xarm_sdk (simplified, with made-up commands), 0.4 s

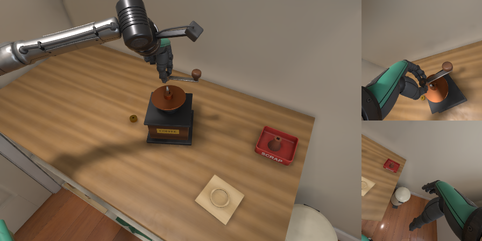R 441 -170 1131, 0 0 -100, 100 0 0, 96, tips 15 -12 123, 21 106 124, 4 106 125, -13 107 122, -28 104 102. L 564 368 1056, 3 -2 -100, -77 -63 -1, 17, tips 15 -31 124, 24 -63 125, 6 -63 125, -10 -42 56, -22 -41 51. Base. Camera 270 3 1429, 43 46 -78, 70 -71 -3
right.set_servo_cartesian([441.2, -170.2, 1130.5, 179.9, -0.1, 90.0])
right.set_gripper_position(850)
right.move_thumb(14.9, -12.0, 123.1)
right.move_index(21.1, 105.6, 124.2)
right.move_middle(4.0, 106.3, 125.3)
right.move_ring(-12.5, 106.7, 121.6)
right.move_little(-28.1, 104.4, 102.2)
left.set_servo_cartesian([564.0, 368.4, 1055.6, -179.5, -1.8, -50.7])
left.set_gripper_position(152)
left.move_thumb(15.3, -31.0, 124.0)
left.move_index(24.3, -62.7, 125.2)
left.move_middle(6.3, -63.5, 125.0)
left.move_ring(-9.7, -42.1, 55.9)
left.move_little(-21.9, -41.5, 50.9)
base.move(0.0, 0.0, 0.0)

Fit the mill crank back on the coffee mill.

right.set_servo_cartesian([441.0, -170.3, 1130.7, 179.9, -0.1, 90.0])
left.set_servo_cartesian([564.4, 366.4, 1040.3, -179.0, -4.0, -49.4])
left.set_gripper_position(22)
left.move_thumb(18.4, -59.4, 112.8)
left.move_index(21.7, -48.3, 120.2)
left.move_middle(5.6, -48.5, 118.1)
left.move_ring(-9.8, -41.9, 56.4)
left.move_little(-21.5, -41.5, 50.8)
base.move(0.1, 0.1, 0.0)
